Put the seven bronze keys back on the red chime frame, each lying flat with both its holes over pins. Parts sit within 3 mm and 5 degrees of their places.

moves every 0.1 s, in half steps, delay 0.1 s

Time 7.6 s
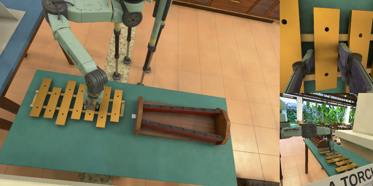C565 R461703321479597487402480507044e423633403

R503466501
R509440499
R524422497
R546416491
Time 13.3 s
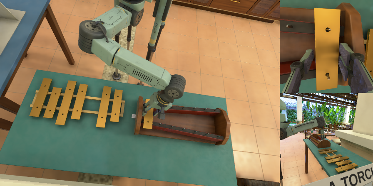C565 R536686309479597488402480510049e469619359

R507468500
R512442500
R513428499500500500505
R507426500
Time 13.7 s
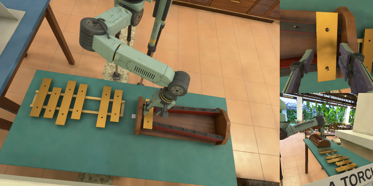C565 R537677309479597488402480510049e470617360

R494438501499500498500
R465460505500500496500
R435480509500500496500
R409492512500500493500e418508543
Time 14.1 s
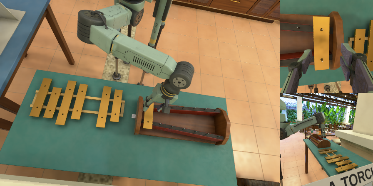C565 R533666310481597487402483510054e469611363

R398498513499500491500e408516552
R389502514501500490500
R392502515501498490500
R389506514501498490500
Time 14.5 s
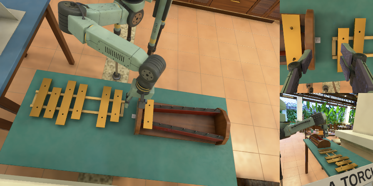C565 R512665313488598487401489509054e451613375

R390508516500500488500
R387512515500500488500
R390514516500500488500
R390516516500500488500
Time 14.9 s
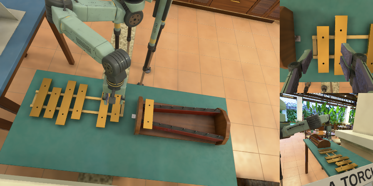C565 R485668317498599486400499509054e430621395

R392518515499500487500
R392518515500498488500e456552567
R389518514500498488500e465548561
R390518516500500488500e472542557
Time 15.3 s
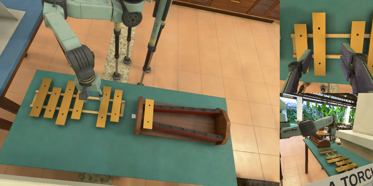C565 R462671320507599485401508507054e421631409

R390520516500500488500
R393522514499500491500
R396526514500500493500
R405538514500500493500
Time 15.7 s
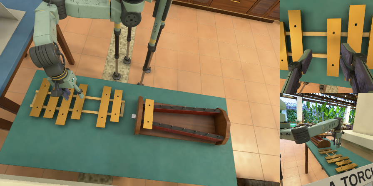C565 R440676323515598485402516507054e417639419

R420550511499500494500
R446558507
R472556503500500500500
R488542500500500500500
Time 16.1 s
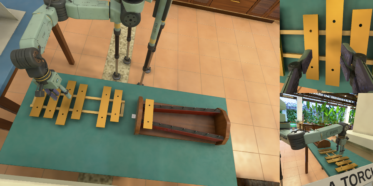C565 R428686325519597485402520507054e416645423

R496530500
hold
R501504502
hold
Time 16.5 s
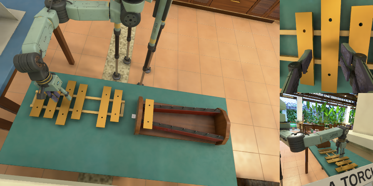C565 R427691325519597485402520507054e416648424

hold
R502512499
R502526499
R500538500
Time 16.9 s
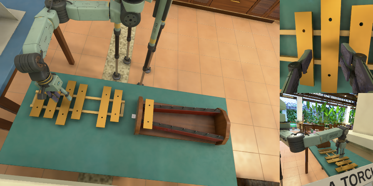C565 R427693325519597485402520507054e416649424

R500542500
R500538500
R500530500
R500522500
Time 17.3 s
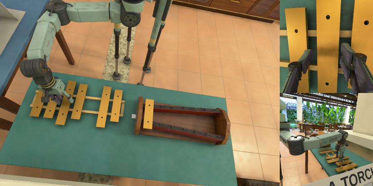C565 R427701325519597485402520507054e416653424

R500514500
R500508500
hold
hold
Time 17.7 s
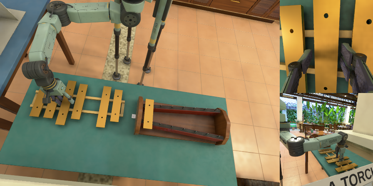C565 R427704325519597485402520507054e416654425

R500500500500500500481
hold
hold
hold
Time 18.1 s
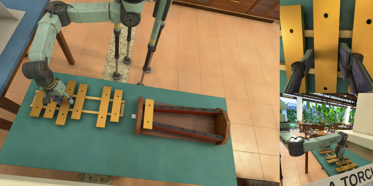C565 R427704325519597485402520507045e416654425

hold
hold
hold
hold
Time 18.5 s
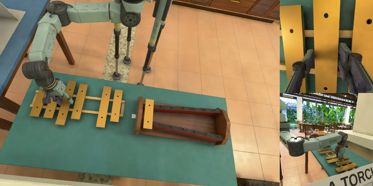C565 R427704325519597485402520507044e416654425

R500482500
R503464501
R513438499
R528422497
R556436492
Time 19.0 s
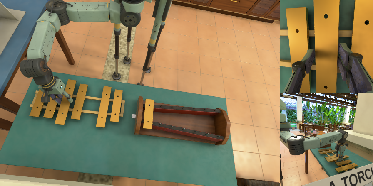C565 R428697325519597485402520507045e416651424

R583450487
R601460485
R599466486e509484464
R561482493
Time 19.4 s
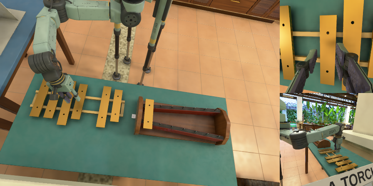C565 R444685323518597485402519507035e417644419

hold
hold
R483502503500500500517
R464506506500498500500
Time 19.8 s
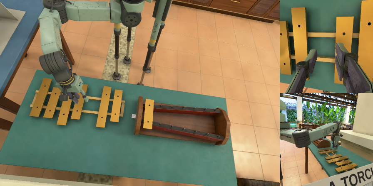C565 R451683322518597485402519507035e417643416

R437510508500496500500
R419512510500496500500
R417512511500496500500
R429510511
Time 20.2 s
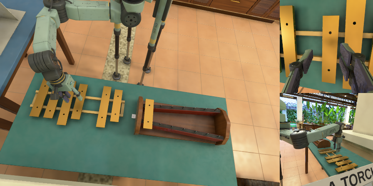C565 R440684323519597485402519505052e417645420

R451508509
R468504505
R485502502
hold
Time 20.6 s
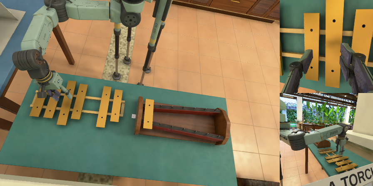C565 R428686325519597485402520504052e416646423

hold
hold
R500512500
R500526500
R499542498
